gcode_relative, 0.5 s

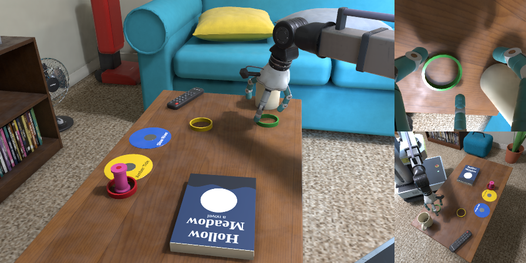R 140 -665 44, 4 -32 -95, -80 -58 16, 99, tips 0 -58 147, 50 29 147, -50 28 147. Camera 784 66 497, -43 -76 -49, -86 51 -3

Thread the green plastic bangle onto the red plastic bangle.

G91 G1 X0.0 Y0.0 Z-19.3 A0.0 B0.0 C0.0 S99.6
